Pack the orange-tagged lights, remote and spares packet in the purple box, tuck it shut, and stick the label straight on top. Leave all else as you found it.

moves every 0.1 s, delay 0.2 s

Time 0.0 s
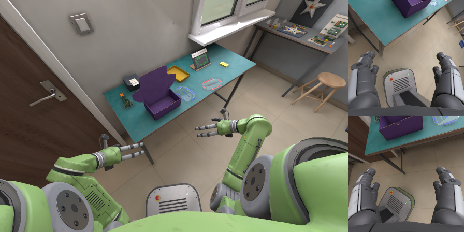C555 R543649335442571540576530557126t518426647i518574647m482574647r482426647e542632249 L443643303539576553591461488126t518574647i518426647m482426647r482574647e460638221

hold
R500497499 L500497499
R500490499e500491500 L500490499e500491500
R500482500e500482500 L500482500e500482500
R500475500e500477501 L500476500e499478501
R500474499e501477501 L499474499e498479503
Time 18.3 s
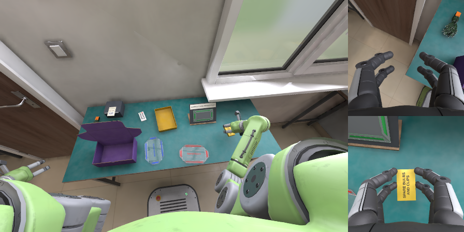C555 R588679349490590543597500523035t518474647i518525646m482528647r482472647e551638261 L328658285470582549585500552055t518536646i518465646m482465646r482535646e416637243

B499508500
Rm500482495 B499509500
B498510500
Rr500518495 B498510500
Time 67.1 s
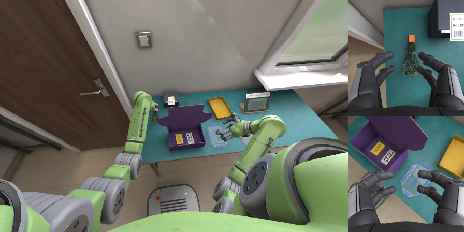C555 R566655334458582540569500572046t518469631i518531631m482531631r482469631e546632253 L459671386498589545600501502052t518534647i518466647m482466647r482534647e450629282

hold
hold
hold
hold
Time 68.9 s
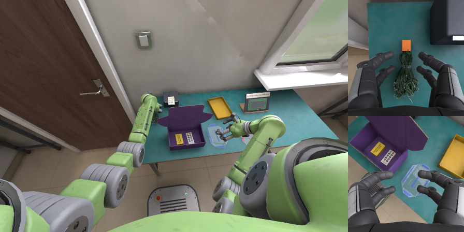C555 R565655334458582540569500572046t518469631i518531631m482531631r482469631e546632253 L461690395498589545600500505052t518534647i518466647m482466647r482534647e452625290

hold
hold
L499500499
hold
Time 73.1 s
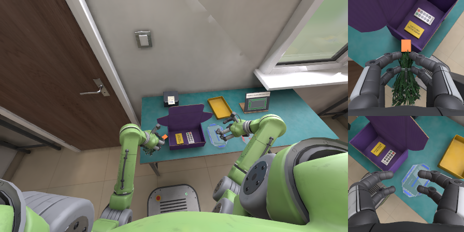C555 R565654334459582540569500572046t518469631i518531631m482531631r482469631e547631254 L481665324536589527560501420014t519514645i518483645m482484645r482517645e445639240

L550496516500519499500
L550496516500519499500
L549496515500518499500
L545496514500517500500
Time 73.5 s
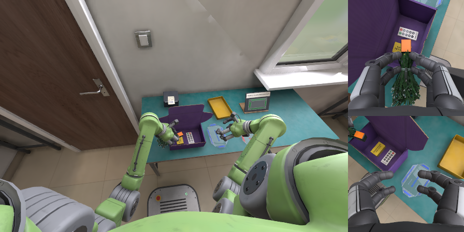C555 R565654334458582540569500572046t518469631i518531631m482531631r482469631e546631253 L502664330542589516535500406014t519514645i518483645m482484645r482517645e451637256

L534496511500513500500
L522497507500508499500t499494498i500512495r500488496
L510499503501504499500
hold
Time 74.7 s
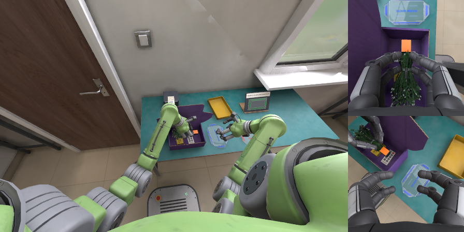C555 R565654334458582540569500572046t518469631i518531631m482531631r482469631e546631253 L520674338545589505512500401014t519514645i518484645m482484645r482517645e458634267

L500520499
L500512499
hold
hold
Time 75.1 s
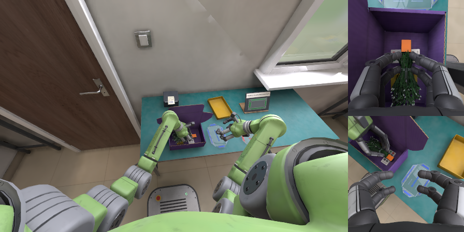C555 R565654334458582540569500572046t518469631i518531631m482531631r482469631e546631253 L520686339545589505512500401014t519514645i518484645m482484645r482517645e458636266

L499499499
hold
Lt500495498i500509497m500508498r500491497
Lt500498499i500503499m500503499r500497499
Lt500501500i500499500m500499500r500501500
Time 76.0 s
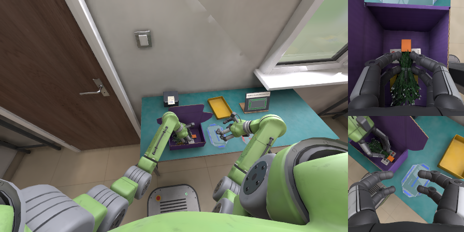C555 R565654334458582540569500572046t518469631i518531631m482531631r482469631e546631253 L520687339545589506512500401017t519516645i518483645m482482646r482519646e458636266

Lt500510501i500492501m500492500r500507500
Lt500509501i500493501m500493501r500506501
Li500495501r500504501
Lt500503501
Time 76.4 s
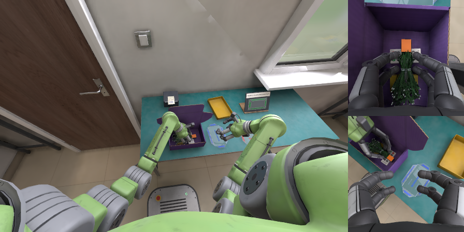C555 R565654334458582540569500572046t518469631i518531631m482531631r482469631e546631253 L520687339545589506512500401034t519525646i518475646m482475646r482526646e458636266

Lm500499500
Li500499500m500499500
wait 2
Rt500498502i500502502m500501502r500498502
Rt500490509i500511510m500510510r500489510
Rt500476515i500527516m500526516r500474516
Rt500468514i500532514m500532514r500468514
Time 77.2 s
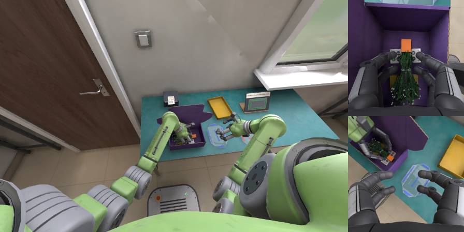C555 R565654334458582540569500572052t518466634i518534634m482534634r482466634e546631253 L520687339545589505512500401040t519528647i518472647m482472647r482527647e458636266

Rt500471507i500527507m500527507r500473507
Rt500482501i500518501m500519501r500482501
Rt500490498m500510499r500491499
Rm500504499
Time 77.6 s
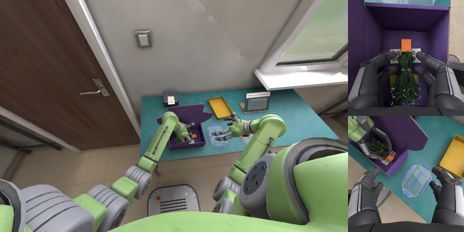C555 R565654334458582540569500572123t518431648i518570648m482570648r482430648e546631253 L520687339545589505512500401040t519528647i518472647m482472647r482527647e458636266

Ri500501499
hold
R499498499t500511501i500495500m500495500r500505500 L500497499
R499496499t500514501i500490500m500489500r500511500 L500491499
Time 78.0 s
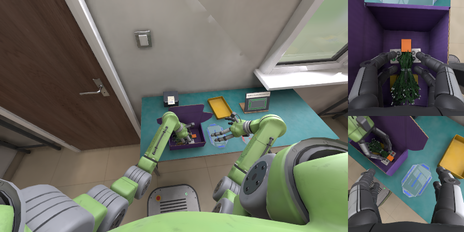C555 R565654334458582540569500572126t518426646i518573647m482574647r482426647e546631253 L520687339545589505512500401040t519528647i518472647m482472647r482527647e458636266

R499493499t500512500i500488500m500489500r500511500 L499482498
R499490499t500507499i500489499m500490499r500510499 L499471497
R499488499t500505499i500489499m500490499r500511499 L500462496
R499487498t500504500i500489500m500489500r500511500 L500456493
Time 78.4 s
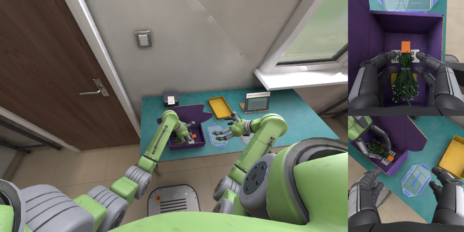C555 R565651334458582540569500572104t518440647i518560647m482561647r482439647e547630254 L520680338545589506512500401040t519528647i518472647m482472647r482527647e458635266

R499488498t500505500i500487500m500488500r500512500 L500460493
R500491499t500506500i500487500m500487500r500513500 L500470494
Rt500507500i500488500m500488500r500512500 L500482496
R499498499t500508500i500488500m500488500r500512500 L499492498
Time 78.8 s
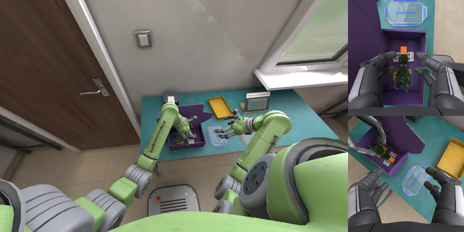C555 R565647334458582540569500572083t518447647i518546646m482547647r482453647e547628255 L521664336545589506512500401040t519528647i518472647m482472647r482527647e459633267

R499499499t500509500i500488500m500488500r500512500
Rt500509500i500488500m500488500r500512500
Rt500509500i500488500m500488500r500512500
Rt500511500i500495500m500490500r500506500
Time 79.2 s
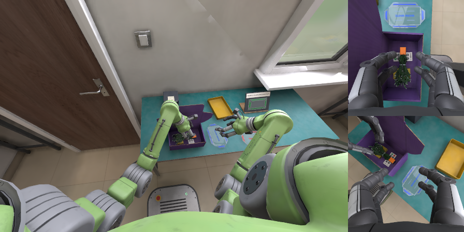C555 R565646334458582540569500572059t518457647i518532646m482533647r482467647e547627255 L521662336545589506512500401040t519528647i518472647m482472647r482527647e459632267

Rt500512500i500495500m500495500r500505500 B499498500
Rt500512500i500497500m500497500r500504500 B494491500
Rt500501500i500497500m500497500 B486479499
Rt500503499i500490498m500491498r500510498 B477466499
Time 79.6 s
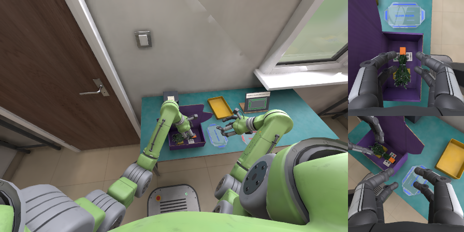C556 R566646334459582540569500572038t518471647i518525646m482524647r482475647e549627254 L521662336545589505512500401040t519528647i518472647m482472647r482527647e461632267

Rt500503500i500499500m500499500r500501500 B471457499
Rt500503499i500498499m500498499r500502499 B468452499
Rt500499500i500504501m500504501r500496501 B470454498
Rt500500501i500502500m500502500r500498500 B474460498
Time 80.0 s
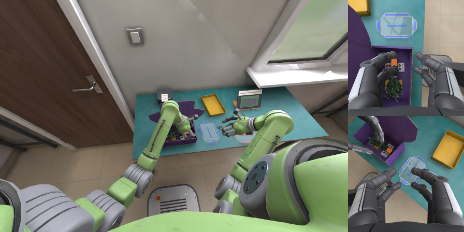C555 R566646333458582540569500572030t518475646i518520646m482520646r482480646e547627254 L521662335545589506512500401040t519528647i518472647m482472647r482527647e460632267

Rt500504499i500497499m500497499r500504499 B481471499
Rt500508498i500490497m500490497r500510497 L493500503 B489484500
Rt500509497i500487496m500487496r500513496
Rt500499502i500505502m500505502r500495502
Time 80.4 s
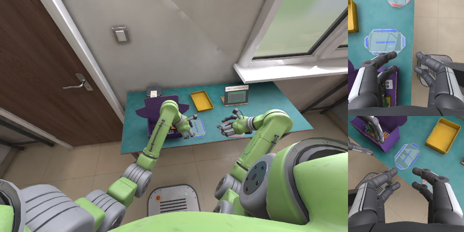C555 R564647334458582540569501572025t518478645i518518645m482518645r482482645e544628256 L519662336545589506512500401040t519528647i518472647m482472647r482527647e456632268

Rt500497502i500509503m500509503r500491503
Rt500496502
hold
hold
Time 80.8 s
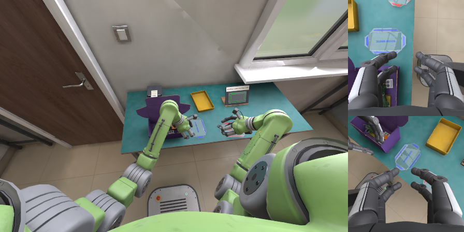C555 R566646334459582539569500572028t518478647i518521646m482521647r482479646e549627254 L521662336545589505512500401040t519528647i518472647m482472647r482527647e461632267

hold
hold
hold
R494498503500498501500t500503500i500497500m500497500r500503500 L491497501500500497500t500496500i500503500m500503500r500497500
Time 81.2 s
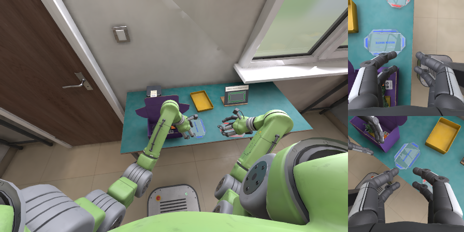C555 R565647334458582540569501572029t518477647i518523647m482522647r482478647e547628255 L520662336545589506512500401040t519528647i518472647m482472647r482527647e459632268

R490497507501497503500t500505500i500495500m500495500r500505500 L484494502501500493500t500491500i500508500m500508500r500492500
R483496513502494505500t500505500m500495500r500505500 L472490505502500487500t500498500i500502500m500502500r500498500
R477495518503492507500t500503499i500496499m500496499r500504499 L461487507503500483500t500494498i500508498m500508498r500492498
R472493522503490508500t500506498i500491497m500491497r500509497 L453485509503501480500t500496500i500503500m500503500r500496500
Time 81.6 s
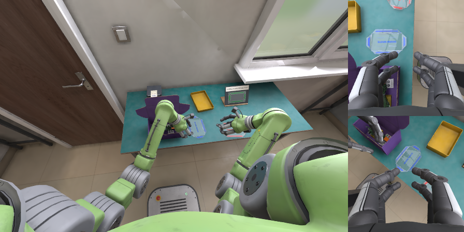C555 R561646337453580538566502575021t518482647i518519647m482519647r482481647e548627257 L514660337554584507512500401029t519522647i518477647m482477647r482523647e455633265

R470493523503490508500t500501500i500499500m500499500r500501500 L451485509503501478500i500504500m500504500r500496500
R470493524503490508500 L451485510503501478500t500497501i500503501m500503501r500497501
R471493523503489509500 L451485510502500479500t500497499i500505499m500505499r500496499
R472493523504489510500 L452484510502500480500t500492497i500511496m500511496r500489496
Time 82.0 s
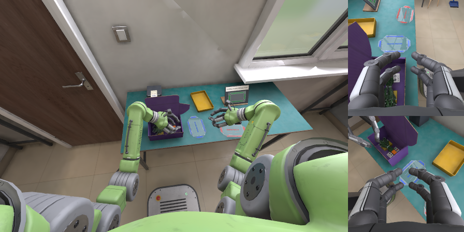C555 R549643348439572533553506584015t518484646i518515646m482515646r482485646e552626264 L495653342577563509511500401021t519518647i518481646m482481646r482518646e445635263

R472493523504489510500 L452485510502501483500t499500500i500501500m500501500r500499500
R471493522504487511500t500499500 L453484511502501488500t500502501r500502501
R471493522505486512500 L453483513501500493500
R472493522505485512500 L453483513500500496500r500503501
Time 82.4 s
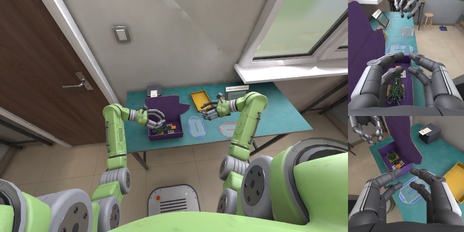C555 R537640358424560524536509593017t518484646i518517646m482516646r482484646e555624275 L475646347590542510511500401014t518515646i518485645m482486645r482514645e437633268

R472492522505485512500 L454483513500500498500
R471492521505485513500 L458484516501500498500
R471492521505485513500 L463485520501500497500
R472493521504485512500 L475487528500500494500
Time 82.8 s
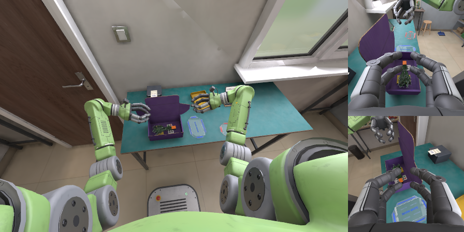C555 R524637367410543508512506599018t518483646i518517646m482516646r482484646e556620289 L456639354592537510511500401017t519517647i518484646m482484646r482517646e428626277

R474494519504487511500 L486489533501500492500
R481495514503490509500 L495493528501500493500
R488496508502494506500 L499496519501499496500
R495497502 L501497508501499498500
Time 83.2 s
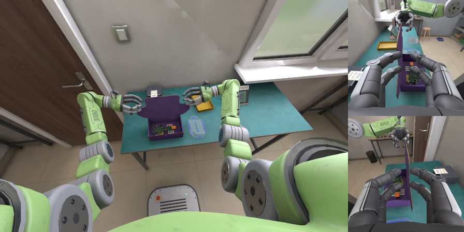C556 R513634375404528491491501600018t518483646i518517646m482516646r482484646e556612304 L448634366596527510510500401017t519517647i518484646m482484646r482517646e421617290

hold
R500498497501500500500
hold
hold
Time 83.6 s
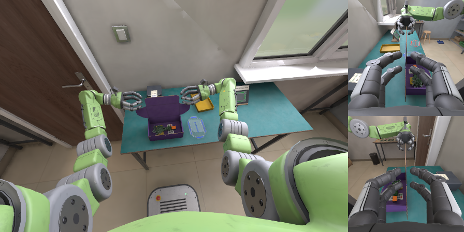C555 R512633376404526490489500599018t518483646i518517646m482516646r482484646e556611307 L448633369596525511511500401017t519517647i518484646m482484646r482517646e420615292

hold
hold
R501498499 L501499499
R502498498 L502499498
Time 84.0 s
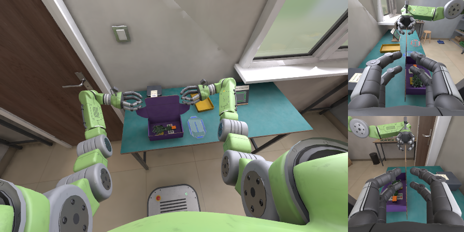C556 R512634376404526490489500599018t518483646i518517646m482516646r482484646e556611307 L448634369596525511511500401017t519517647i518484646m482484646r482517646e420615291

hold
hold
hold
R494499498 L505499500
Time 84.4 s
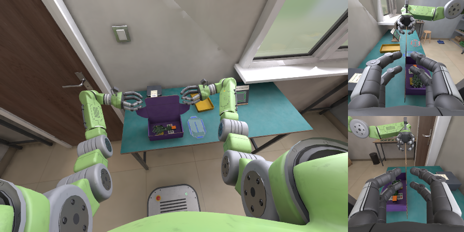C555 R512633376404526490489500599018t518483646i518517646m482516646r482484646e556611307 L449634369596525511511500401017t519517647i518484646m482484646r482517646e420616292

R488499497 L511499500
R482500496e492506498 L517499500
R480500495499500500500e491508498 L519498501499500500500
R481499496 L518498501
R486499497 L514498501
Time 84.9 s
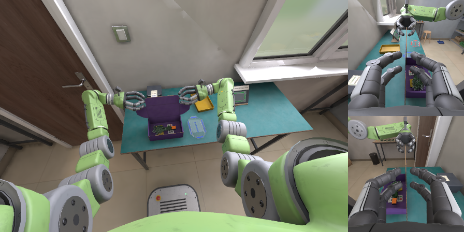C556 R506633375404526489489500599018t518483646i518517646m482516646r482484646e553613305 L454633370596526511511500401017t519517647i518484646m482484646r482517646e424617291

R493499498 L508499500
hold
R500499499
hold
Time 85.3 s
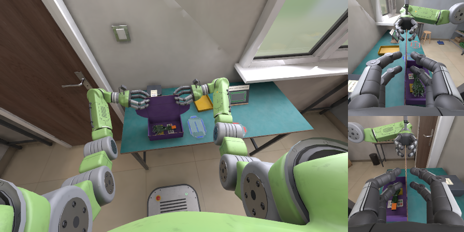C556 R501633375404526489489501599018t518483646i518517646m482516646r482484646e551613305 L459632370596526510511499401017t519517647i518484646m482484646r482517646e425618291

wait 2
Rt500504500i500496500m500495500r500505500 Lt500495500i500504500m500504500r500496500
hold
Rt500504500i500496500m500495500 Lt500495500i500504500m500504500r500495500
Rt500504500i500495500m500495500r500505500 Lt500495500i500504500m500504500r500495500
Rt500504500m500495500r500505500 Lt500495500i500504500m500504500r500495500
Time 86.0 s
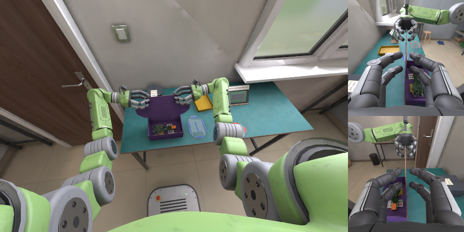C556 R501633375404526489489501599012t518486646i518514646m482513647r482487647e551613305 L459632370596526510511499401010t519513647i518487646m482487646r482514646e425618291

Rt500504500i500495500m500495500r500505500 Lt500495500i500504500m500504500r500495500
Rt500504500i500495500m500495500r500505500 Lt500495500i500504500m500504500r500495500
Rt500504500i500495500m500499500r500504500 Lt499500500i500504500m500504500r500495500
Rt500504500i500499500r500500499 Lt500501500i500502500m500499500
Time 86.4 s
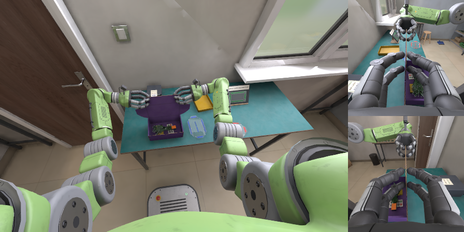C556 R501633375404526489489501599002t518491646i518509647m482508647r482492647e551613305 L459632370596526510511499401001t519507647i518491646m482491646r482508647e425618291

Rt500503498i500494497m500493497r500507497 Lt500495497i500506497m500506497r500494497
Rt500507496i500488494m500486493r500513494 Lt500490495i500512494m500512494r500488493
Rt500510494i500483491m500481490r500518491 Lt500487494i500516492m500517492r500484491
Rm500482491r500517492
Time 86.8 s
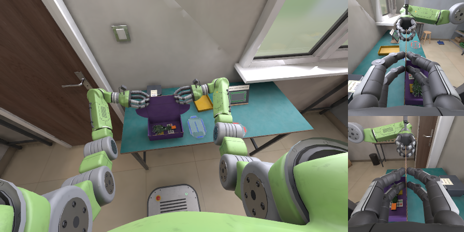C556 R501633375404526489489501599000t518493646i518507646m482507647r482493647e551613305 L459632370596526510511499401000t518506646i518492646m482492646r482506646e425618291

Rm500483492
L499499498500500501500m500515493
hold
L499499498
hold
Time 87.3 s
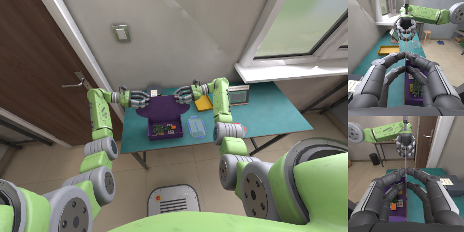C556 R501633375404526489489501599000t518494646i518507646m482507646r482494646e551613305 L459632370596526510511499401000t518505646i518493646m482493646r482505646e425618291

hold
R501499493508500501500 L500499493508500501500
R502500487517500502500 L501500487517500502500
R503502480526500503500 L501502480526500503500
R504504476533500504500 L502504476533501504500
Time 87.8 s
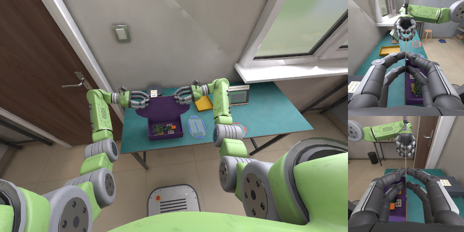C556 R501633372404526492489489599000t518494646i518507646m482506646r482494646e551617300 L459632368596526513511511401000t518505646i518493646m482493646r482506646e426621286

R504506475536499505500 L502506475536501505500
R503509477537499505500 L502508477537500505500
R503511479537499505500 L502510479537500505500
R503512480537499504500 L502512481537501505500
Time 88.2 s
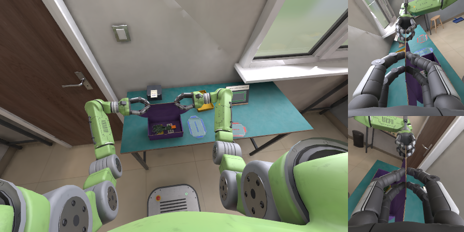C555 R502635364403522505491442581000t518494645i518507646m482506646r482493647e550627285 L460635359594522525508558419000t519505646i518492646m482493646r482506646e431631273

R503513483536498502500 L501513483535503507500
R503514486536496499500 L501513486534504510500
R502514491535496495500 L501513491533504514500
R501514494534497493500 L500513494532503516500
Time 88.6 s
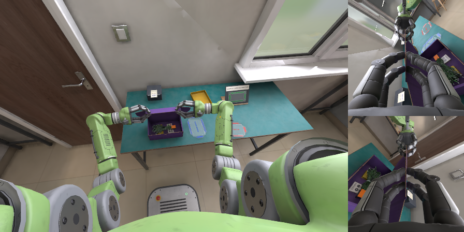C555 R503640357402516511490409540000t518494645i518507646m482506646r482493647e549634275 L461640353594516532499591459000t519505646i518492646m482493646r482506646e434636262

R501514497535498491500 L500514497531501517500
R501514498535500490500 L500514498531500517500
R500514500534502491500 L500514500531498518500
R500514502534504492500 L500513502531496517500
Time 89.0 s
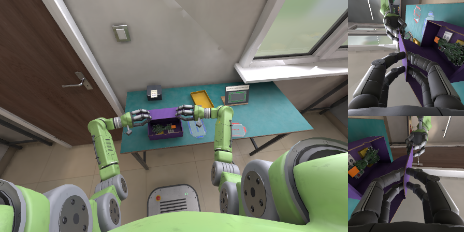C555 R503646356404521518477403490000t518493646i518507646m482506646r482493647e547636269 L461646351590520538476597504000t519506646i518493646m482493646r482506646e436639257

R500515504534505493500i500486493m500484492r500518490 L500514503532495515500
R500514505534505495500 L499513505531495513500
R500512505528504497500 L499511505527496509500
R500509505521503500500 L499508505521497505500
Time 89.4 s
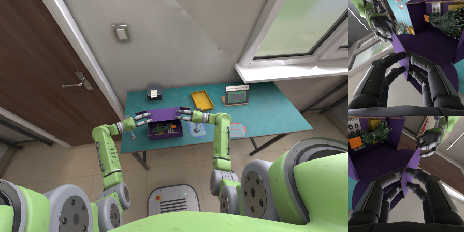C555 R503652359407517534466422447000t518493646i518506646m482506646r482493647e546639262 L461652354583517553456578544000t518506647i518493646m482493646r482506646e440641250

R501505503512502500500 L499505503511498503500
R501503501 L500502501503499501500
hold
R501501499499500500500
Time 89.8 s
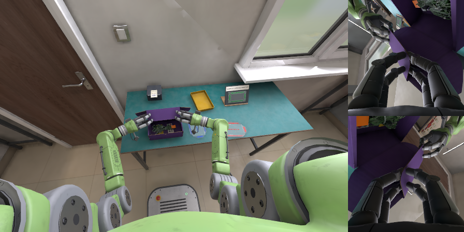C555 R503654360408510539465435433000t518492646i518507646m482507646r482493647e545640260 L461654355581510558451565558000t518506647i518493646m482493646r482507647e441642249

hold
hold
R501498498491500499500t500508496i500490496m500488495r500514493 L500497498491501499500t500490495i500511495m500511495r500488494
R502494497482499499500t500503499i500496499m500496499r500505498 L500494497482501496500t500497499i500504499m500504499r500496499
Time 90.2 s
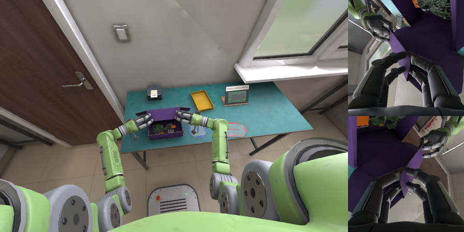C555 R503654360408509539465435433000t518492646i518507646m482506646r482493647e545640261 L461654355581509558451566558000t518506647i518493646m482493646r482507647e441642249

R502491498473497500500t500499500i500501500m500501500r500499500 L500490497475502493500t500501500i500499500m500499500r500501500
R501488499468496502500t500499500i500501500r500499500 L500487498470504490500t500501500i500499500m500499500r500501500
R501486501466496504500t500498500i500502500m500501500r500498500 L499485501468505487500t500501500i500498500m500498500r500502500
R500485503465496507500t500498500i500502500m500502500r500497500 L499485504469505485500t500502499i500497500m500498500r500502499
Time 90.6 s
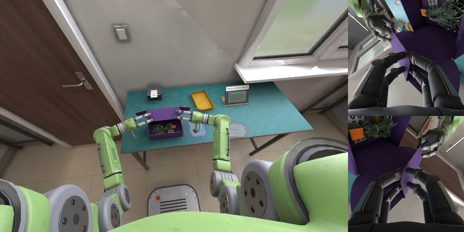C555 R503650359407520530468415458001t518491647i518508646m482508647r482491647e546639265 L461650354585520549460585534001t518509648i518492646m482492646r482508647e439640253

R500485506465496508500t500494500i500506500m500506500r500493500 L498485506470503484500t500506499i500494500m500494500r500506499
R502484508466498509500t500489500i500512500m500513499r500488499 L496485506469502483500t500511499i500488500m500488500r500511499
R513485510468500510500t500485500i500516500m500519499r500485499 L484485506470500483500t500515500i500484501m500484501r500515501
R526487512469503510500t500485500i500517501m500517500r500484500 L472487506472497483500t500515500i500483501m500483501r500517501
